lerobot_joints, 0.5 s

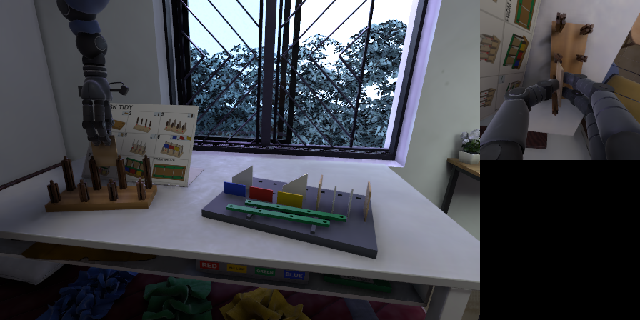R joints 108 14 -115 102 -70 17 -31, 697 24 188, -9 -5 -99, -89 -45 10, 0, tips 0 -12 176, 15 11 178, -15 11 178. Torso joints 727. Base. Camera 147 -626 367, 89 34 -31, 36 -93 1
{"j1.pos": 107.6, "j2.pos": 14.2, "j3.pos": -115.1, "j4.pos": 102.4, "j5.pos": -69.6, "j6.pos": 17.0, "j7.pos": -30.6, "grip.pos": 0, "thumb_x.pos": 0.0, "thumb_y.pos": -11.9, "thumb_z.pos": 176.2, "index_x.pos": 15.2, "index_y.pos": 11.0, "index_z.pos": 178.1, "middle_x.pos": -15.2, "middle_y.pos": 11.0, "middle_z.pos": 178.1, "t1.pos": 727.0, "forward.pos": 0.0, "left.pos": 0.0, "turn_left.pos": 0.0}

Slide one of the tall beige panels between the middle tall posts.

{"j1.pos": 103.8, "j2.pos": 13.4, "j3.pos": -117.4, "j4.pos": 101.2, "j5.pos": -67.1, "j6.pos": 13.4, "j7.pos": -30.3, "grip.pos": 0, "thumb_x.pos": 0.0, "thumb_y.pos": -7.7, "thumb_z.pos": 174.2, "index_x.pos": 15.2, "index_y.pos": 7.6, "index_z.pos": 177.0, "middle_x.pos": -15.2, "middle_y.pos": 7.6, "middle_z.pos": 177.0, "t1.pos": 727.1, "forward.pos": 0.0, "left.pos": 0.0, "turn_left.pos": 0.0}
